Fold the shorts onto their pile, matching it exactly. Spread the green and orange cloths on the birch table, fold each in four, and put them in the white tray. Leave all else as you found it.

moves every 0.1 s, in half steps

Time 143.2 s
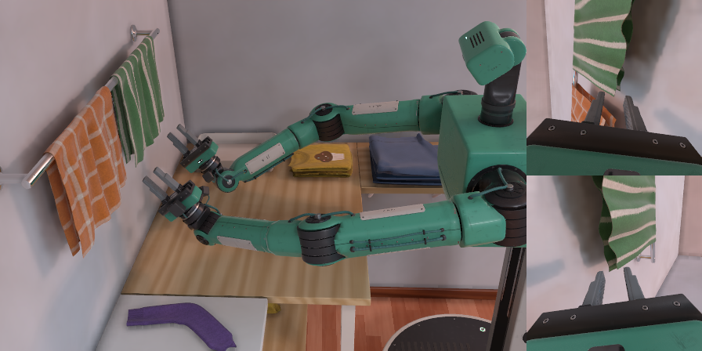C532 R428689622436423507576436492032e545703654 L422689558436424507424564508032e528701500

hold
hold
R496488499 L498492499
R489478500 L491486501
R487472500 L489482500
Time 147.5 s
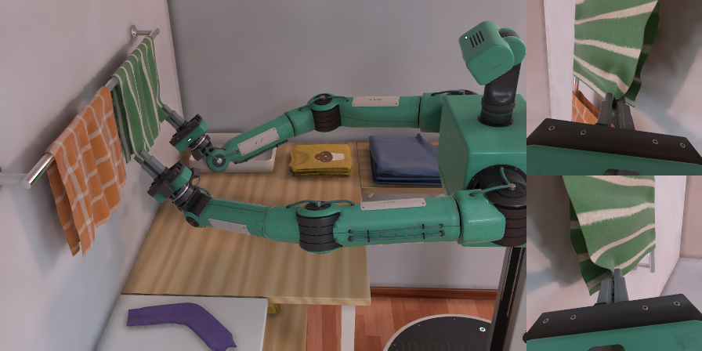C532 R422671622436424507576436493002e543694652 L417674559436423507424564508008e528694503

hold
hold
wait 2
B496500500
B483500501
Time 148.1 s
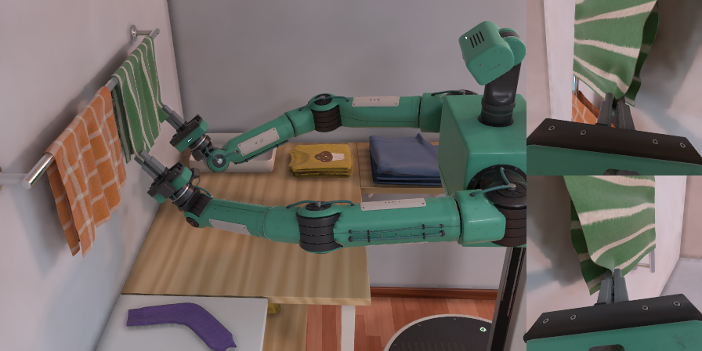C532 R423671622436424507576435493002e544694652 L417675559436423507424564508008e528694503

B467500501
B456500500
B455500500
R503500499 B462500500
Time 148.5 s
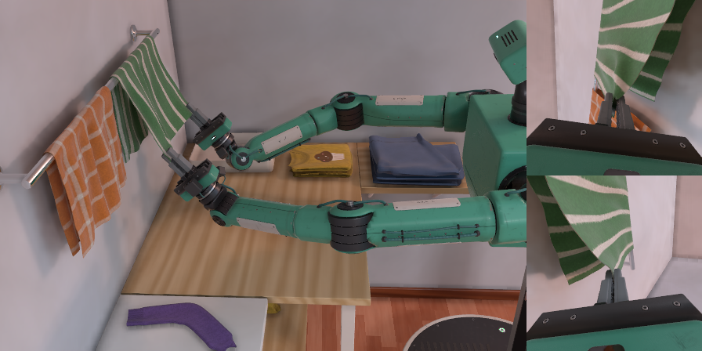C532 R442669620436423507576436493002e560693651 L437672557437423507423564508008e544694500

B477500500
hold
hold
hold
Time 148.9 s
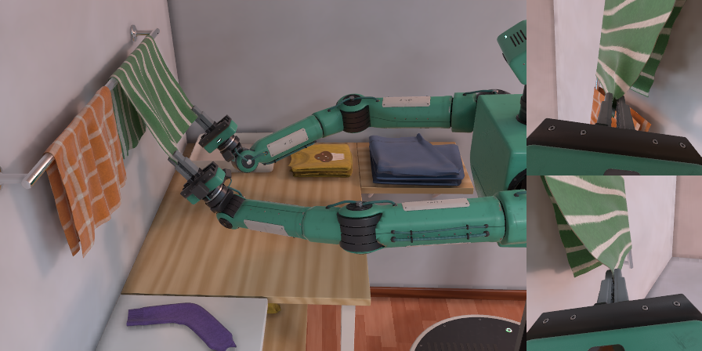C532 R443672620436424507576435493002e565694649 L438675556436424507424565507008e550695501

hold
hold
hold
hold
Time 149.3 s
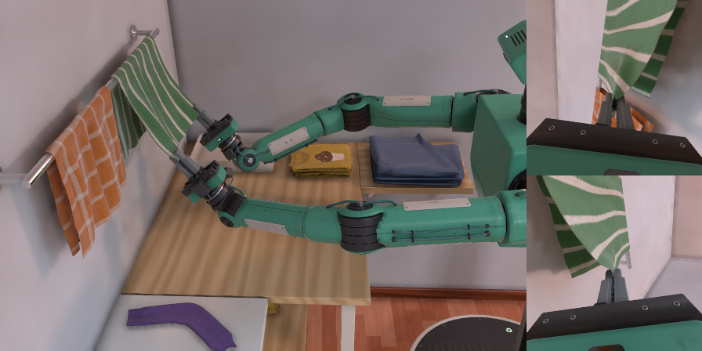C532 R445671620436424507576436493002e565694650 L439674556436423507424564507008e550694500

hold
hold
hold
hold
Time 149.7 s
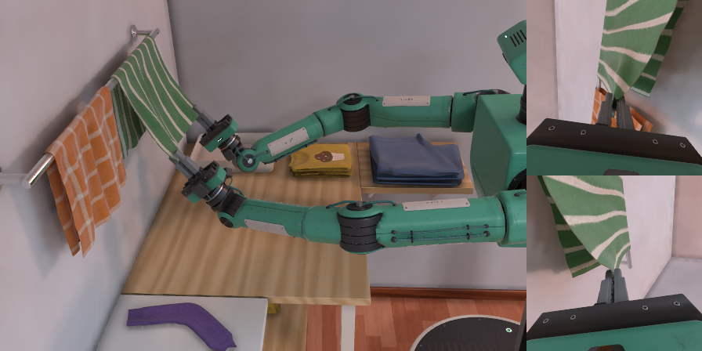C532 R445671620436424507576436493002e565694649 L439674556436423507424564507008e550694501

hold
R524484498499500491500 L523480496499500491500
R546468496498500482500 L546462491500500483500
R563454495499500480500 L562448487499500480500
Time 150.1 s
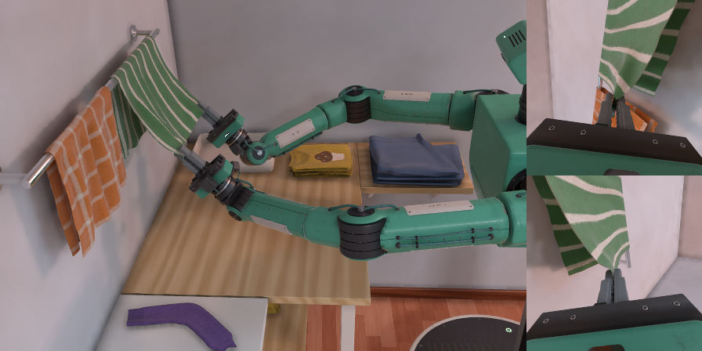C532 R450667620430429508570429493002e568691658 L445670555430429507429570507008e549690490

R562454493499500480500 L561450490497502480500
R557460495499500478500e533466561 L557452491497502478500e511456429
R558460493499500478500e533464555 L557454491497500478500e511458440
R560458494497500478500e533462548 L560454492497500478500e513462447
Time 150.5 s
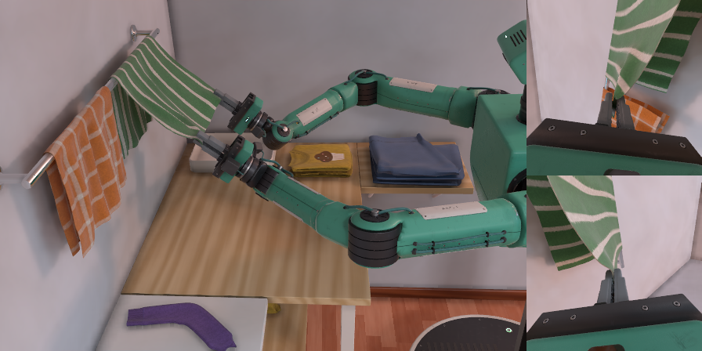C532 R463659619420441509559419494002e576684673 L456660554419442508442581506008e552680473

R560456492497498478500e531462543 L560456492497500478500e515464454
R560456492498498476500e531460537 L560456492497500478500e515462459
R560458494498500476500e531458532 L560458492497500478500e518456462
R560460494498500476500e530458528 L562458493497502478500
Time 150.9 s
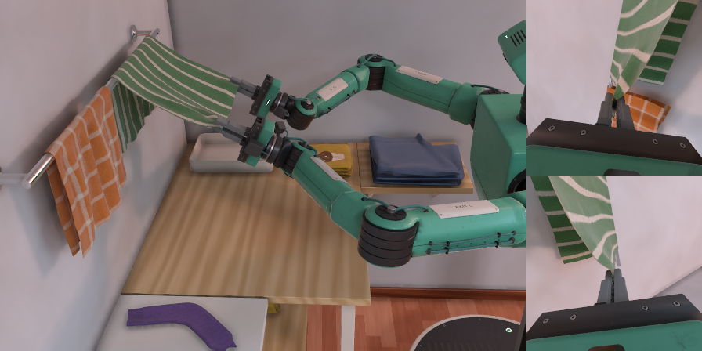C532 R475651617411456509544410495002e584675682 L469652552411456509456590504008e556671463

R560458492498500476500e528458523 L560458492497500478500
R560458492498500476500e527456518 L560458492498500476500
R560458492497500478500e528454517 L562458493498500476500
R565464492497500478500e529456515 L566464494497500478500
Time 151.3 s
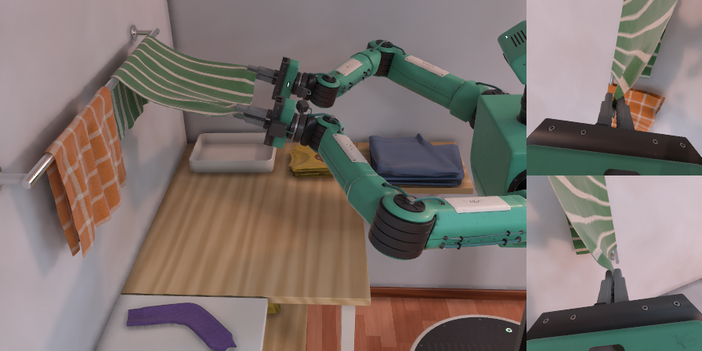C532 R488642616405472510528404497002e591665687 L482643551404473510473596503008e560662456

R569466491497500478500 L569466491499500480500
R571470492497500478500 L571470492499500480500
R571470492497500480500 L571470492499500480500
R571470492499500480500e527460508 L571470492497500480500e521460489
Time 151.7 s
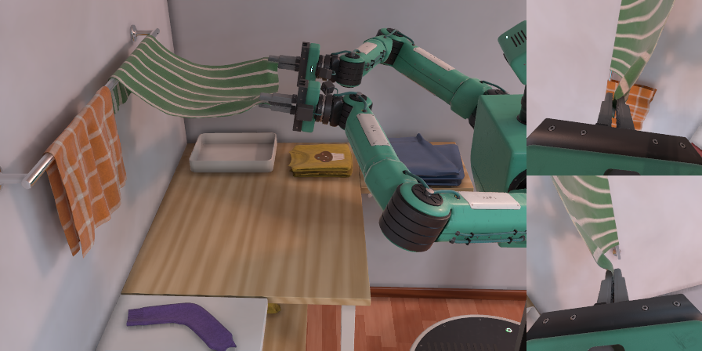C532 R502636614401487510513401499002e597657691 L496637550401487510487599502007e565654452

R571470492499500480500e528458506 L571472492497500480500e523458489
R567478492498500482500 L565478492497500484500e518468492
R558488493498500487500 L556488493498500487500e513480494
R551492495498500489500 L550492492500498489500e510482495
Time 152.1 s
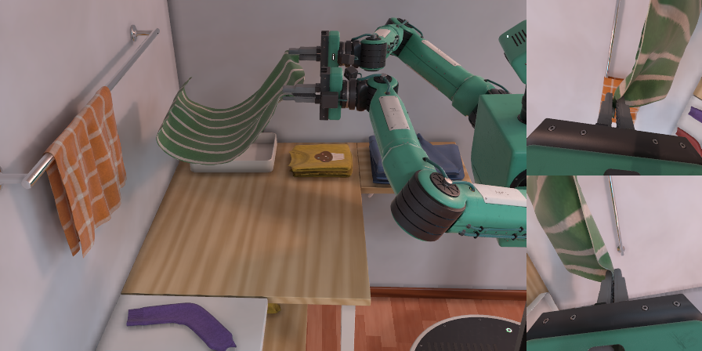C532 R516633613401498510502400500002e603650693 L509634548401499511499600500007e569647450

R549494494498500487500 L551494493500500489500e511482498
R553492494500500489500 L553492494500500489500
R552492491500500489500 L553492494500500489500
R534494493 L534496495
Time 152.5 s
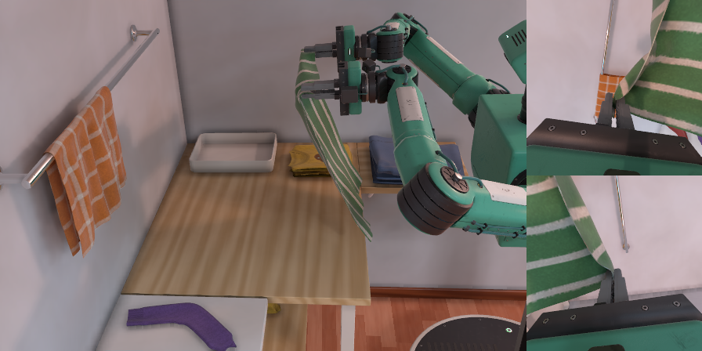C532 R526631612401506510494400501002e606647693 L520632547401506511506600499007e572643449

R513496498
L501500498
hold
hold
